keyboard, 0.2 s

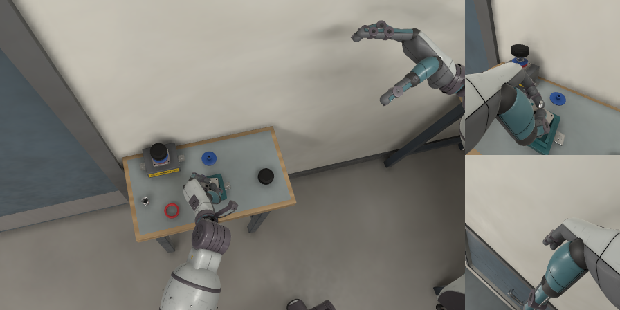R 334 674 443, -94 5 -33, -33 -23 91, 119, tips 21 -14 152, 30 130 154, 6 130 155. L 3 1227 344, 36 78 52, 81 0 -58, 0, tips 24 -45 133, 27 -68 135, 9 -56 79. Camera 1284, 6 94 34, 100 -6 0

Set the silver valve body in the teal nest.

L> d1 f3 s1 q1
